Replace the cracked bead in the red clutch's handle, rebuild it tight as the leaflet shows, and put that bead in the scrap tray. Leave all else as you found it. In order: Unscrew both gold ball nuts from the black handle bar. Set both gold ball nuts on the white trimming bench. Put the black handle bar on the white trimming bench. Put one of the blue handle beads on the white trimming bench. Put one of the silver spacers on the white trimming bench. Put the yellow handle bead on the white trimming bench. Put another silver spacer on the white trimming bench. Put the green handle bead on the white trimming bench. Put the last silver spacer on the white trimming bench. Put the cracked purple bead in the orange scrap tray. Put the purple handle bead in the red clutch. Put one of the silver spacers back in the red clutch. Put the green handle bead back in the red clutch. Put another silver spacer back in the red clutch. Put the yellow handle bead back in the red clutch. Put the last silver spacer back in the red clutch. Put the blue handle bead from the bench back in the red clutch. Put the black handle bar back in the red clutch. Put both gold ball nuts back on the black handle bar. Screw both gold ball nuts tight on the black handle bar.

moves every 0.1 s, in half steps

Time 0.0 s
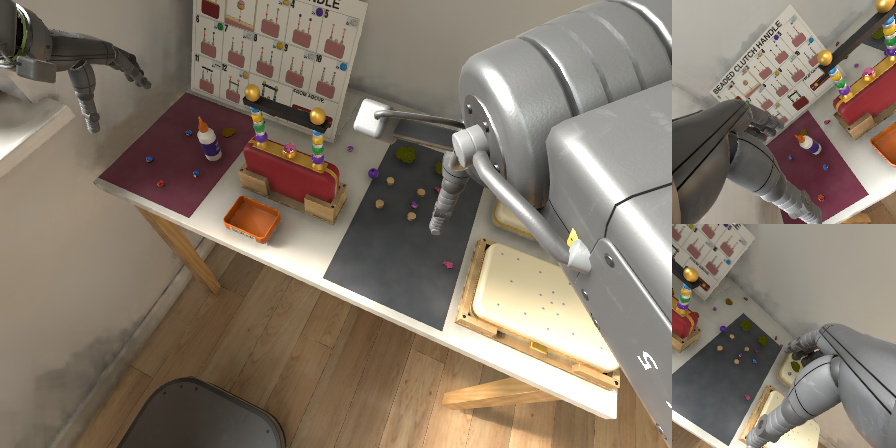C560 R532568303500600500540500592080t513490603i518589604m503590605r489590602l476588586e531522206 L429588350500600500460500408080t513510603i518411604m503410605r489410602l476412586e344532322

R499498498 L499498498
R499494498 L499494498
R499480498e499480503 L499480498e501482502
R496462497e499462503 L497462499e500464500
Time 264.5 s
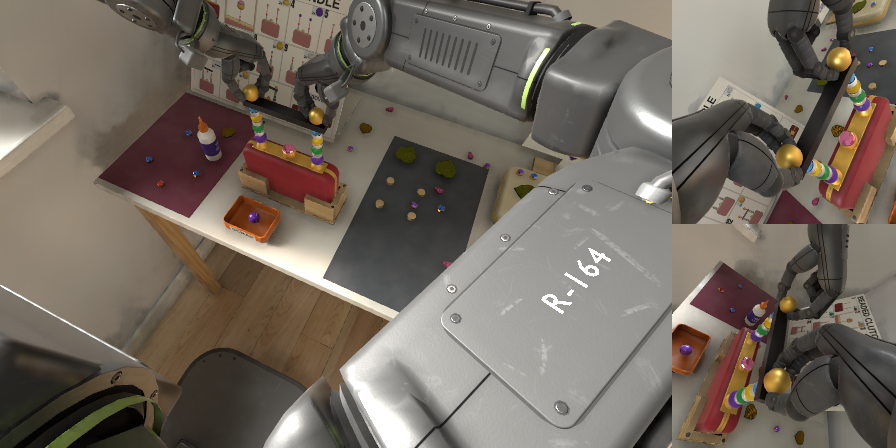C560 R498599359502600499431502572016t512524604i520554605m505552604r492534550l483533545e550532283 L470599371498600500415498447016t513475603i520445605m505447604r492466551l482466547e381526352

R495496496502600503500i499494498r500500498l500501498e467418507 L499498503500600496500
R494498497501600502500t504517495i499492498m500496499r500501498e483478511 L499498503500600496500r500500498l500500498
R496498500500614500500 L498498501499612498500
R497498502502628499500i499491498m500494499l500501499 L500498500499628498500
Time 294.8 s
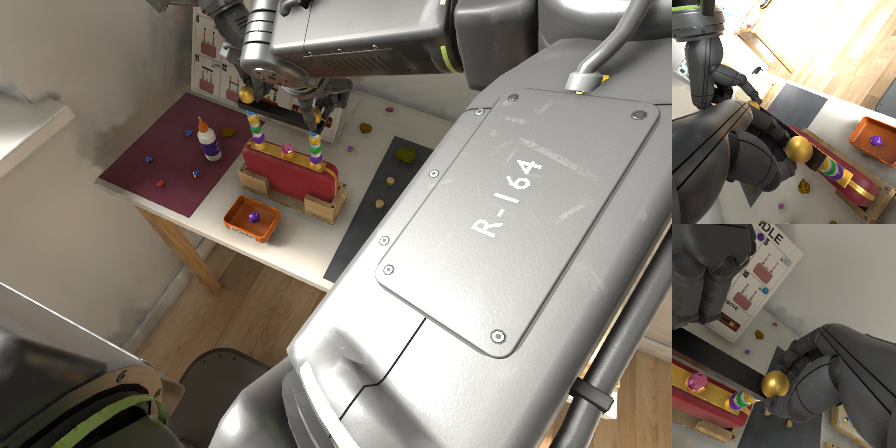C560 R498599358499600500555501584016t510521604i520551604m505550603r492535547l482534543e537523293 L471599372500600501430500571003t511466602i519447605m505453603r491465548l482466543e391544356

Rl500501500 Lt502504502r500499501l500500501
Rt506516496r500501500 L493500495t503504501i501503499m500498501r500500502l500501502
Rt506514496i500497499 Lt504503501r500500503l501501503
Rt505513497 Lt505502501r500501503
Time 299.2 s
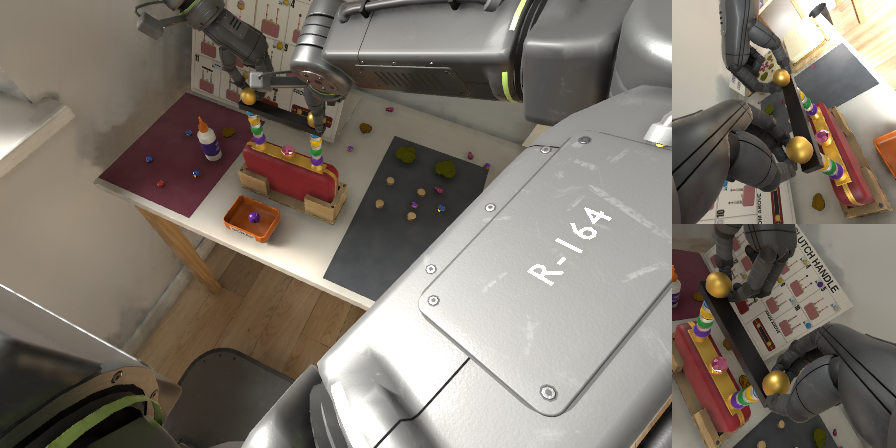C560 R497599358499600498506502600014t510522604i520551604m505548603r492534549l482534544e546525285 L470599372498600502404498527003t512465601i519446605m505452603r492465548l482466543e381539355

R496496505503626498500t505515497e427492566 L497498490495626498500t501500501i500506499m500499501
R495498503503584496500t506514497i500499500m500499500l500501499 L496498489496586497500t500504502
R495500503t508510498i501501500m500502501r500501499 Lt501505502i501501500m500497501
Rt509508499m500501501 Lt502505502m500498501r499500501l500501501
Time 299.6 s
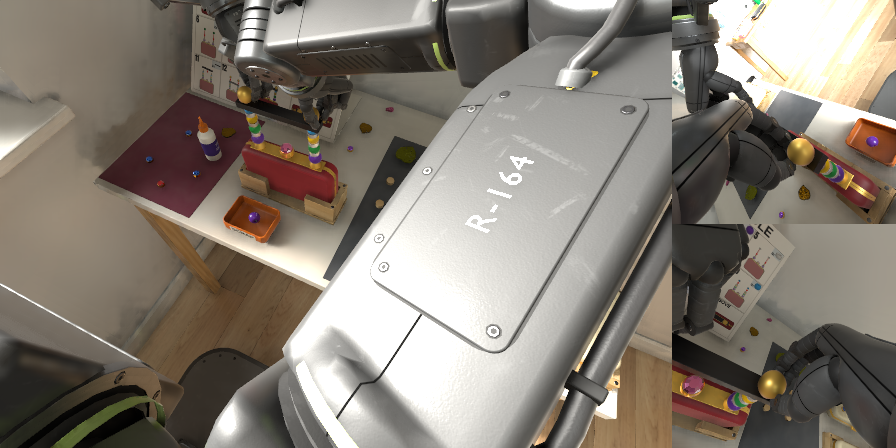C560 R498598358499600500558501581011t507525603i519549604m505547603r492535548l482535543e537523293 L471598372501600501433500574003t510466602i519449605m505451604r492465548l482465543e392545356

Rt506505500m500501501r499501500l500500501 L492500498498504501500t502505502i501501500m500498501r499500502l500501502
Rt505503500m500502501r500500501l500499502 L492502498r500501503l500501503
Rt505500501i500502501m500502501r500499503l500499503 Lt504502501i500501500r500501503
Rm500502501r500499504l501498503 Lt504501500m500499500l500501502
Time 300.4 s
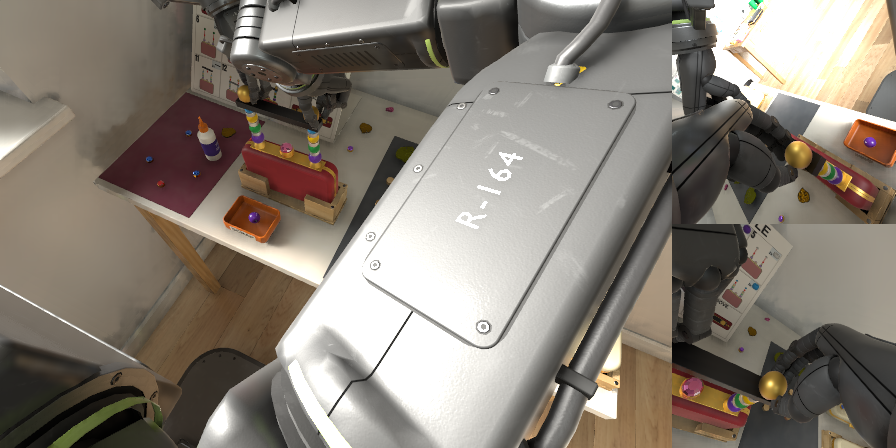C560 R498598358499600500559500581014t505524603i520551605m505549605r492535550l482534545e536523293 L470598371501600500434500575010t509471604i520447606m505449605r491466551l482466546e391545356

R497502499499398498500t502498500i500502500m500502500r500500499l500501499e555506451 L495502498501396502500t501503500i500498500m500497500e423470493
R501502497499370498500t503497500i500503500m500503500 L495502496500368500500t501504500i500498500m500497500
R500500496500364500500t504493500i500508500m500510500r500500501l500500501e546498452 L497500495499362498500t503508500i500494499m500493500r500500501l500500501e446414482
R503498496501374502500t506492501i500509500m500512500r500500503 L499500494498374496500t505511500i499491499m500492500r500500502l501500503
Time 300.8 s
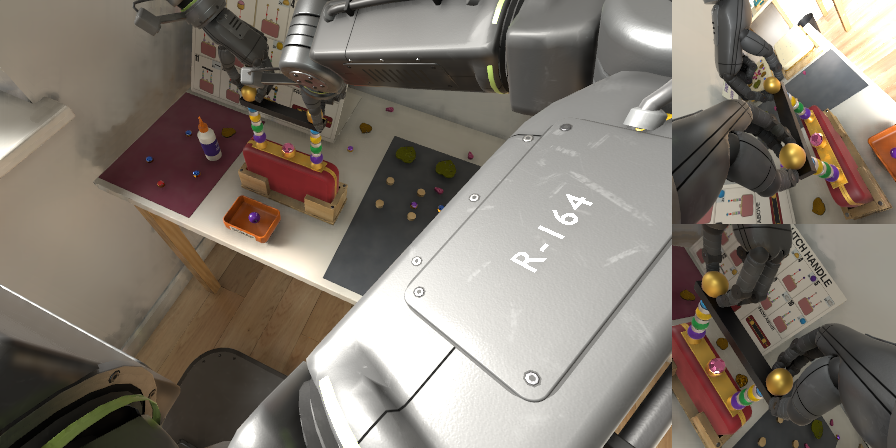C560 R497599358501600498495502600022t507520603i520556605m505554605r492535549l482535544e545524285 L469599372498600501401498515019t508476604i521443605m505445605r492466550l482466546e379537354

R503496501504388503500t506493501i500509500m500511500r500499504l501498503e530530479 L499500494498388497500t505510501i499491500m500494501r500501502l501501503e505412484
R502496503504396503500t503499501i500504501m500504501r500499504 L499500494499398498500t502504500i499494500r500501503l501501503
R502498503501392502500i500500501r500500503l501499503 L499498494501394497500t501500500m500499500r500500502
R502498499501384502500i500498500r500500502 L503496496502386499500i500502500m500499500r500500502
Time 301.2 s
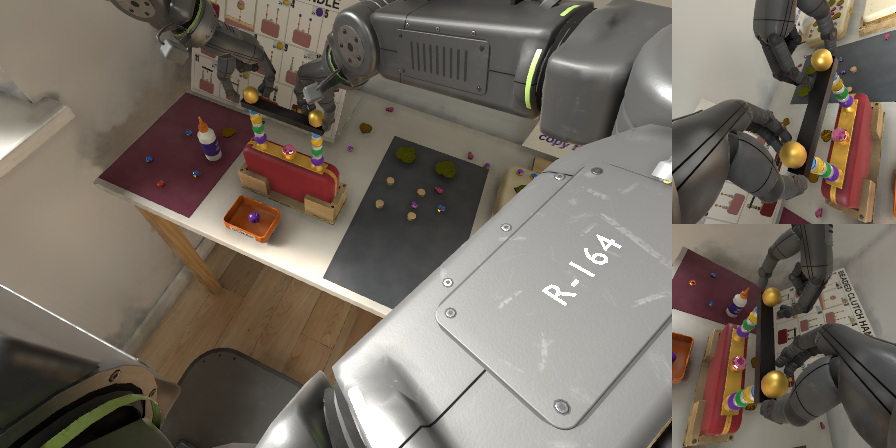C560 R497599359502600499435502576036t512515605i520565606m505563605r492534554l482533548e550532282 L469599371498600499412498452035t513484604i519434605m505439605r492467554l482468549e381525352

R501498497499374503500i500497500m500499500 L503496498503372498500i501504500l500500501
R498498497500364504500t500501500r500500501l500500501e452576561 L504496500503364498500r500500501e588502511
R497498495500390504500i501496500l500500501 L503496496504390500500
R496500493500434504500i502497499 L503496496504436500500t502494500
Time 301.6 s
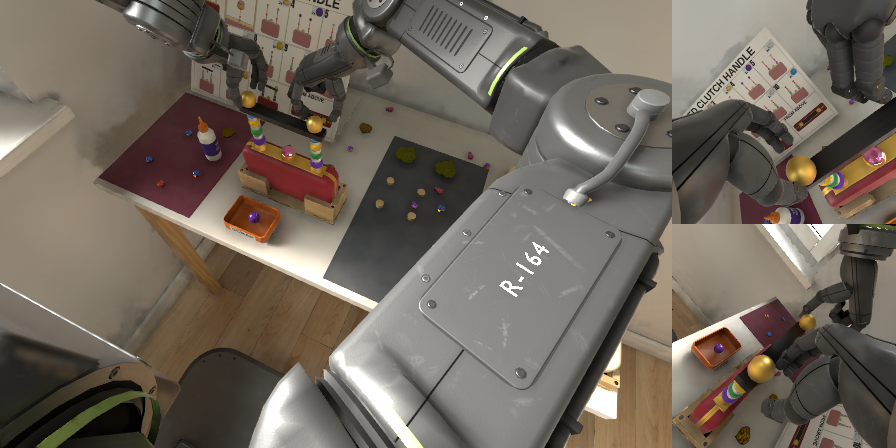C560 R498599360501600500401501513033t512516605i518561606m505562605r492534555l482533549e545545290 L469599371500600499467499406040t509490604i520438605m505438605r492467555l482468550e391525353

R498500492 L503498496503474501500t505491501
Lt507489501
Ri501501500 Lt503496500
Ri500501501 Lt500500499
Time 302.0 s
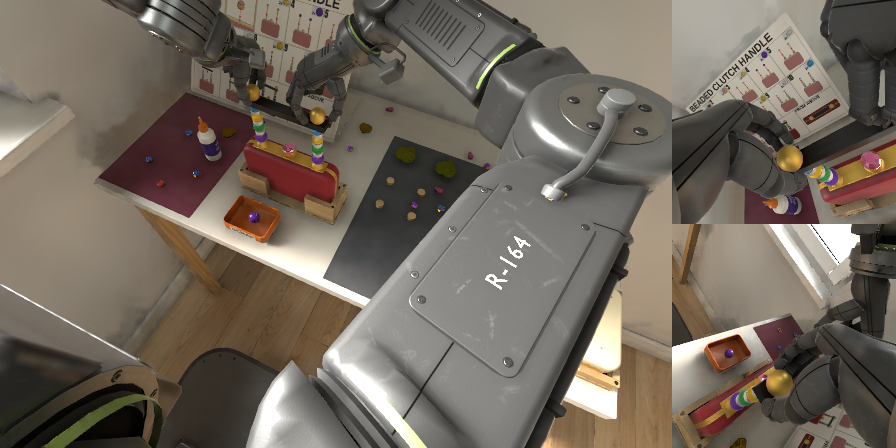C560 R498599359500600500400500501032t512517605i520560605m505562605r492534555l482533550e544547291 L470599371500600500478500402030t514481605i520438605m505438605r492466555l482468550e394525353

Lt499502500
Lt499502500
Rt500502500i500498500m500499500 Lt499500500m500501500
Rt500506500i500494500m500495500 Lt500495500i500505500m500505500
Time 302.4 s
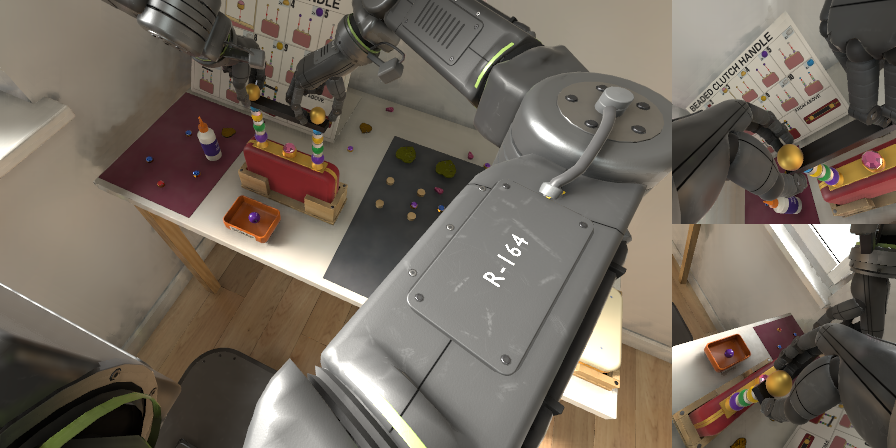C560 R497599359500600500400500501032t512517605i520561606m505562605r492534555l482533550e544546291 L470599371500600500478500402032t513483604i520438605m505438605r492467555l482468550e394525353

R499498498i500494500 Li500509500
R499500498500502500500t500505500i500494500m500495500 L499498498500502500500i500504500m500505500
Rt500501500i500498500m500499500 Lt500496500i500504500m500505500
R499500498500504500500t501507498i499496499m500497499r500500499 L499500498500504500500t500498499i499500500m500501499
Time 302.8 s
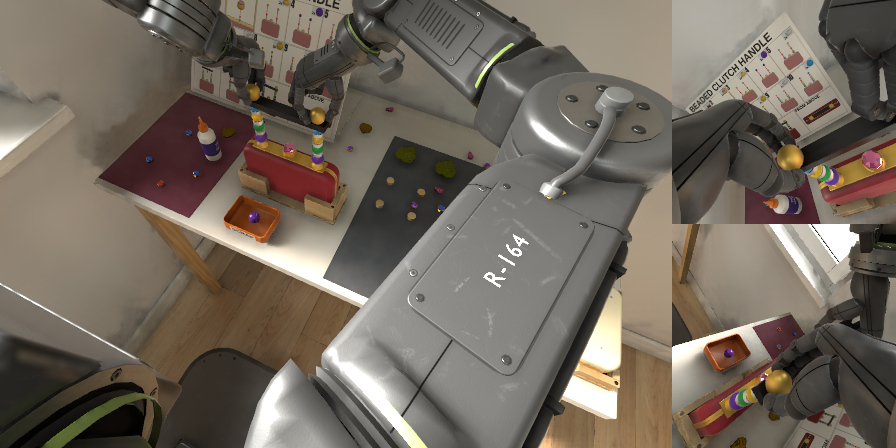C560 R497599359500600500400500502021t512522605i520555606m505556605r492534555l482533550e544547291 L470599371500600500477500403021t513478605i520443605m505444605r492466555l482468550e394525353

Rt501514496i499493498m500495498r500500497l500500498 L499500498t500492497i499503499m500503498r500499499l500499499
R499498498500504500500t502518494i498491497m499493497 Lt501486495i499506498m500505497r500500497l501500498
R498498497500504500500t502516495i499491497l501500498 L499498498500504500500t501485496i499508498m500506498l501500498
R498498497499536498500t502517495i498489497m500493498r500500498l501500498 L499498498500536500500i499508498m500506498r500500498l501500498
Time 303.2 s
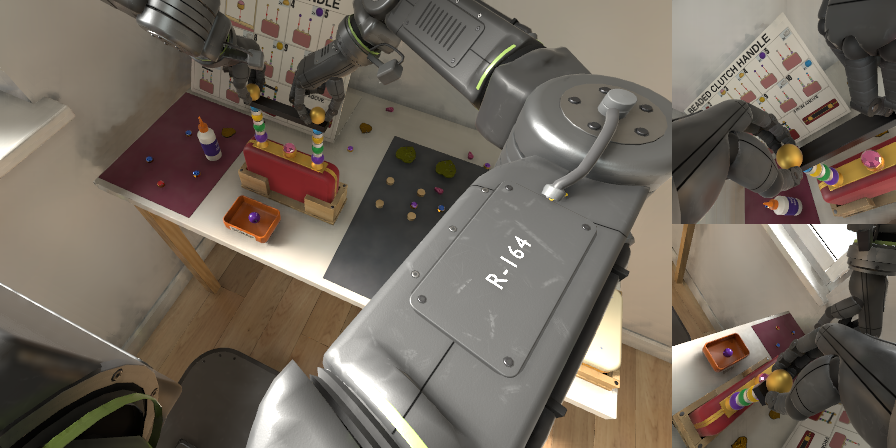C560 R498599359500600500400500504017t512524604i520554606m505554604r492534553l482533548e544547291 L470599371500600500476500403017t513475603i520444605m505446604r492466553l483467549e394525353

R499498498501582497500m500494498r500500498e539468458 L499498498500582500500t502486496m500506498r500500498l500500498e441502496
R498498497502616499500t503517495i498490497r500500498l500500498 L496498497500616500500t502485496i499509498m500507498r500500498l500500498
R496498497503626501500t506516495i498492497r500500498l500500498e529416457 L495500496500626500500t502486496r500500498l500500498
R497498499504622503500t507514496i497494498m500495498r500500498e500388475 L496500497499622498500
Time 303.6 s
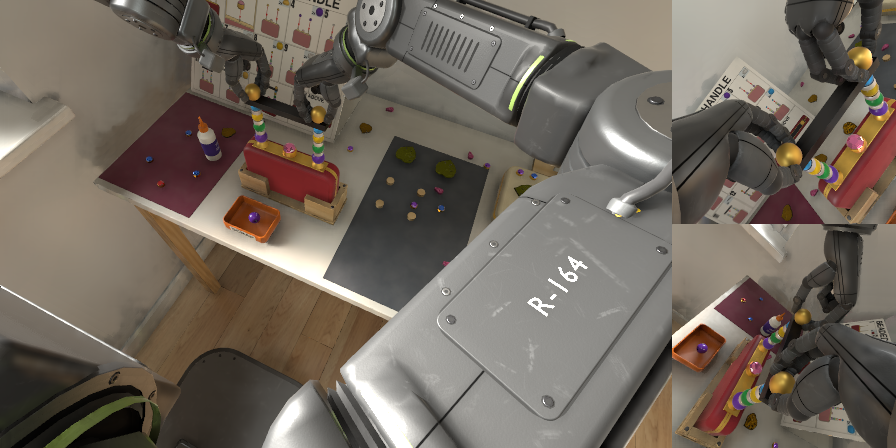C560 R497599358502600499418502557016t508525604i522551605m504555605r492534550l483533545e550538284 L469599371498600500428499431016t513473604i520443605m506445605r492466551l482467546e383525353

R499496503504610503500t509512497i497497499r500500498l500501498 L500500500501612497500t501488496i498512496m499509496r500500498l500500498e470516499
R500498500501600502500t502513496m500493498e464406506 L501498502500602496500i499511497
R499498498501598502500t499515496i499495499r499501499 L500500500501600497500
R499498498500610500500i499494498l500501499 L497498499499610498500
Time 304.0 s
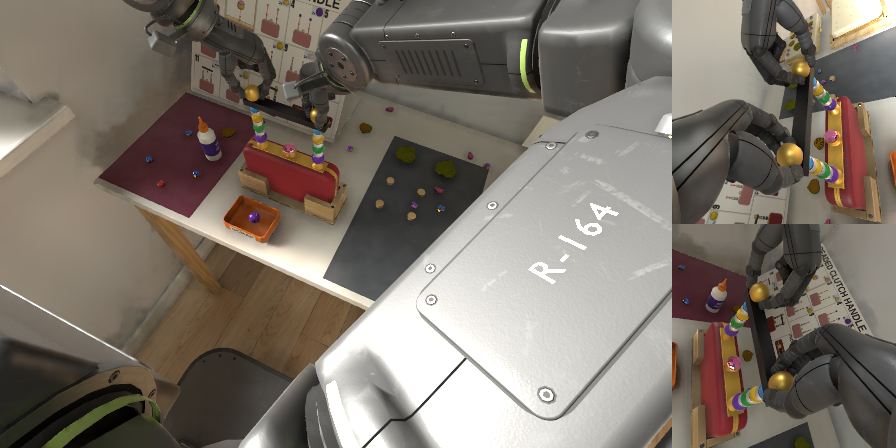C560 R497599358500600498466502594015t515525604i520552605m504555605r492534548l482534544e546522283 L470599372499600501401499487016t514474604i520443605m505446604r492467549l482467544e379530353

R500498500502624499500t499513496 L499500498499622498500m500507498r500499499l500499499
R501498502503636498500t499510497i499495499m501494498r500501499 L499500498497634499500e568576519
R501498502503634498500t499508498i498496499m501495498 L498500497496634497500
R502496499503596498500t498507498i498497499m500496498r500501499l500501500 L498498497496598497500
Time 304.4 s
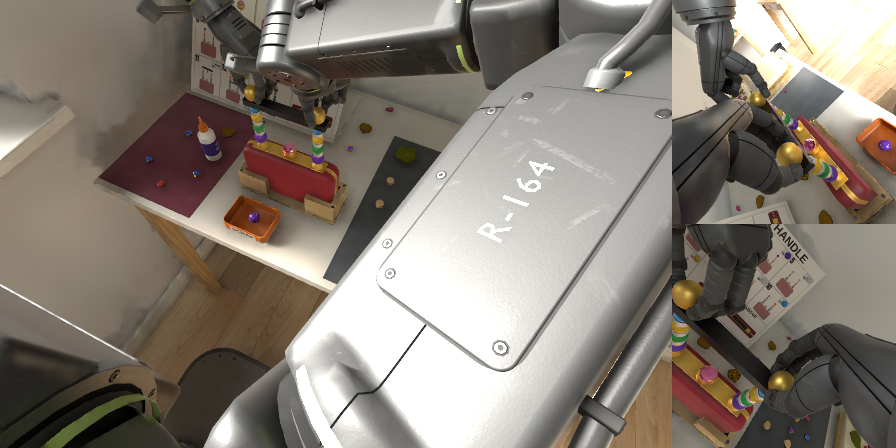C560 R497599359499600499540501591016t514525604i521552605m505555605r492535547l482534543e538521291 L470599372499600501418499558016t514473604i521443605m505445605r492466548l482466543e387543356

R501498497502550499500t498506498i499498499 Lt499488496i498512497m500509497r499499499l500499499
Rt498505498i499500499m500498499r500501500l500500501 L497498495500518500500
R502498495500504500500t499507498i500499500m500497499r500500501
Rt499511497i499497499m500495498
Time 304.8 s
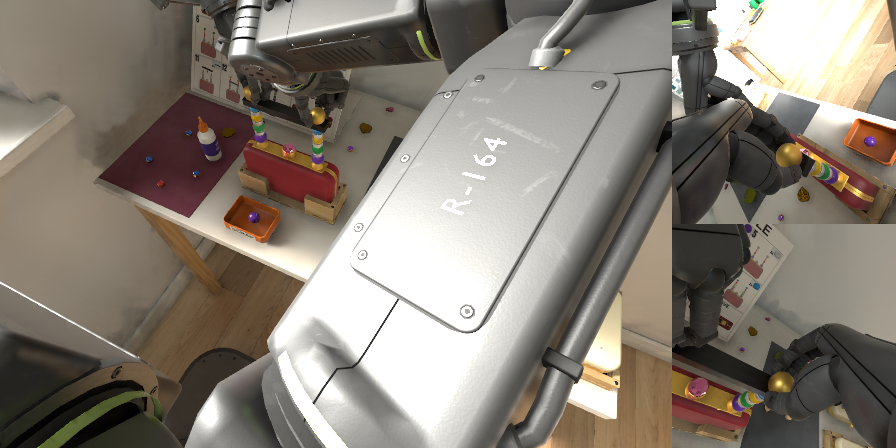C560 R497599359500600500560500580018t513524604i520553605m505555605r492536548l482535544e535522294 L470599372501600500434500575016t512473604i520443605m505446605r491465547l482465543e392545356

R501498497t500516495i499493498m500492497
Rt500508498i499497499m500496499 Lt500494498i499506498m500504498
R501498497500498500500t500499500i500501500m500501500r500500499 Lt501500500i500499500m500501500
R501498497500472500500i500502500m500502500e515492485 L496498497501472502500t500501500m500499500e481492499
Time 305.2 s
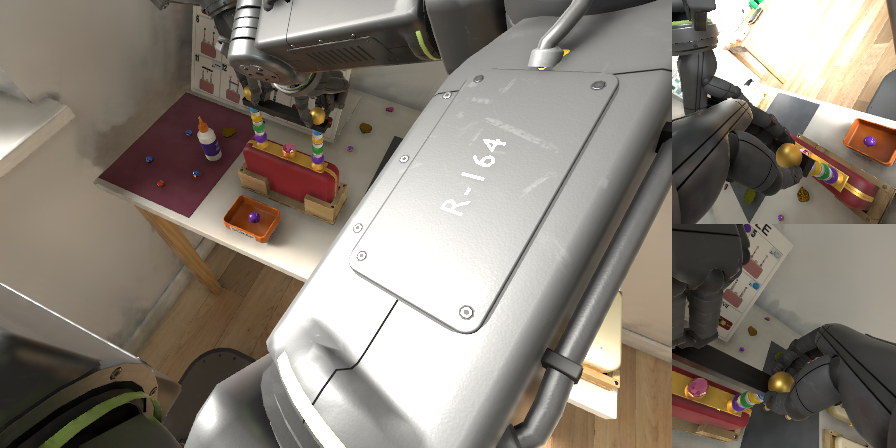C560 R497599359500600500559500581019t514523604i520553605m505555605r492535548l482535544e535522294 L470599372501600501433500574018t513475604i520442605m505445605r491465547l482465542e392545356

R501498497500424500500t500498500i500503500m500502500 L496500497501426502500t500501500i500499500m500498500
R500498496500386500500t499498500i500503500m500503500 L496500497501386502500t500502500i500498500m500498500e423458488
R502498495500366500500t499497500i500503500m500503500 L497500495500368500500t500503500i500497500m500498500
R502498495498368501500t499495500i500506500m500505500r500500502l500499502 L500500496498368497500t500506500i500494500m500496499r500500502l501501502
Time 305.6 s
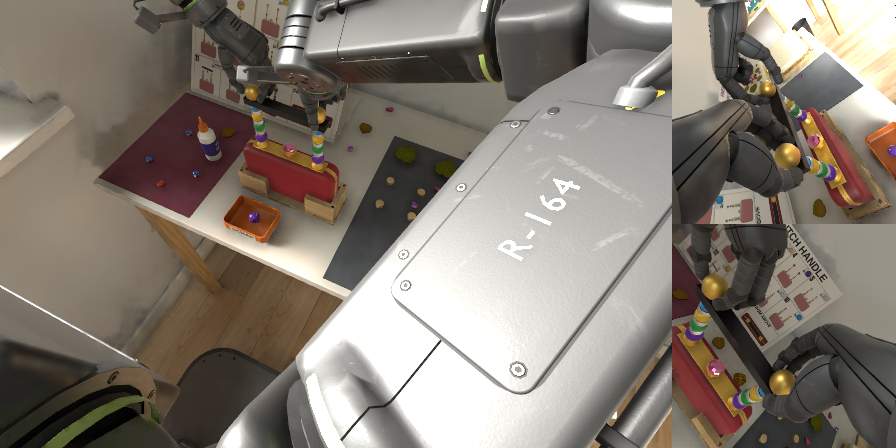C560 R497599358501600498500502600026t513520604i520558605m505559605r492535547l482535544e542522287 L469599372498600502402498520024t512477604i520440605m505441605r491465547l482465543e381539355

R502498499501378502500i500505500r500499503l500499503 L500500496498380497500t500506500i500494500r500501503l501502505
R502496503504390503500i500503500m500502500 L500500496498394497500i500494500m501497500r500501506l500501503
R502496503505396504500i500501500r500499505l500500503 L499500494499398498500l500501502
R501496502502392503500 L500500496502392499500r500500504l500500501
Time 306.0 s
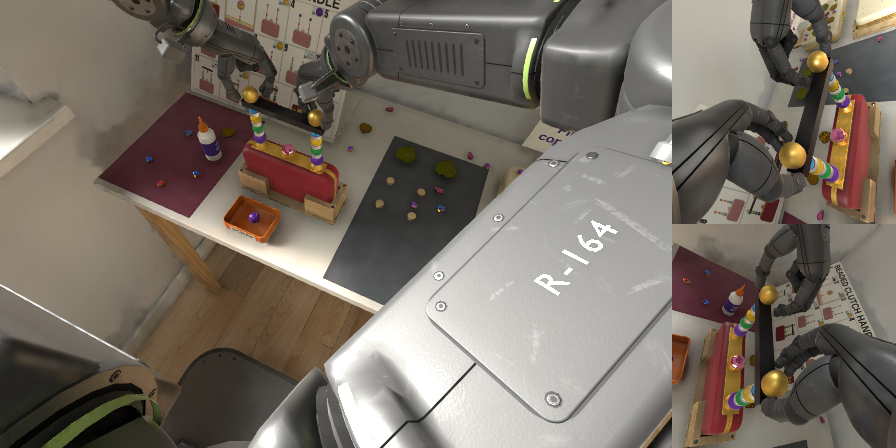C560 R497599359502600498439502579033t513517604i520563605m505562605r492534552l481534548e548527283 L469599371498600499410498456033t512482604i520435605m505437605r491466553l482467546e380526352

R501498497502382503500r500500504 L503496496502382499500i500502500l500500501
R501498497502370503500i500499500r500500502l500500501 L503494498503370498500i500504500m500501500r500500502l500500501
R498498497500366504500e450572562 L502494499503366498500t500501500l500500501e587500509
R496498493500398504500i502497500l501499502 L502494499504398500500t502498500l501500501
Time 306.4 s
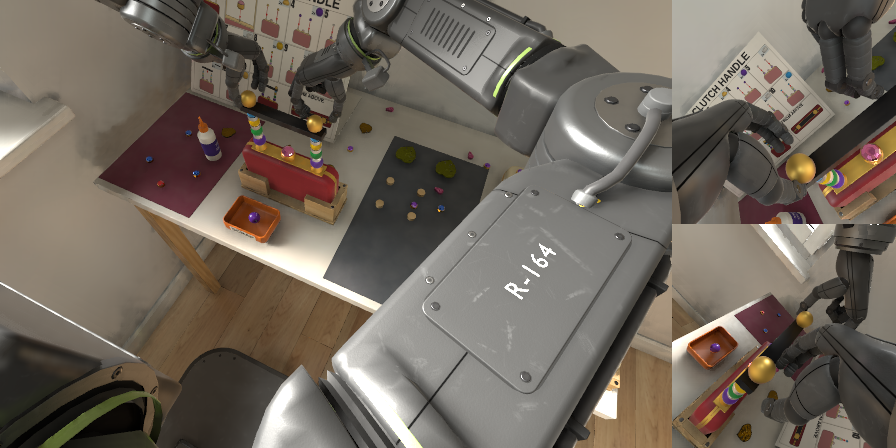C560 R498599360501600500401501517033t513517604i518562605m505562605r492534555l481534549e547544288 L469599371500600499463499407038t509489604i520438605m506438605r491466555l482467548e389525353

R496500493499442503500i502498500 Ll501500501
R498500492500478500500l501500501 Lt506491501l501500501
Ri501501500 L504498495501494502500l500500502
Ri500501500 L500498496t501498500
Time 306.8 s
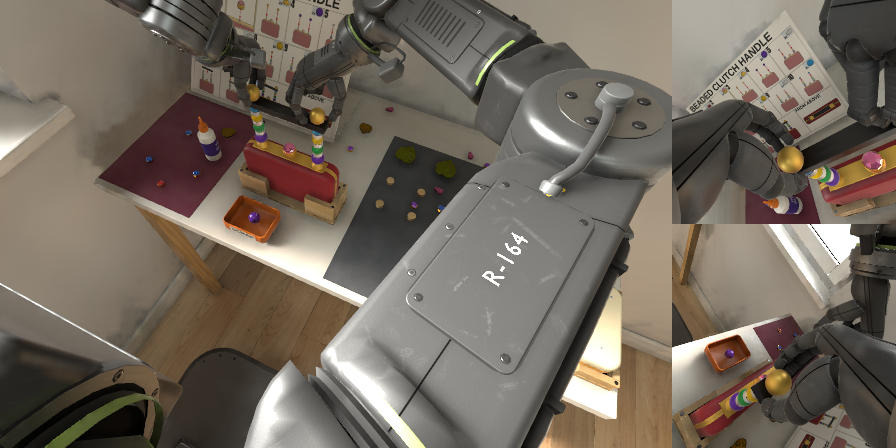C560 R498599359500600500400500501032t513517604i520561605m505562605r492534555l482533550e543546292 L470599371500600500478500402031t514482605i520438605m506438605r491466555l482467549e395524353

Lt499501500
Rl500499500
hold
R499500498t500502500i500498500m500499500 Lt500497500i500502500m500502500
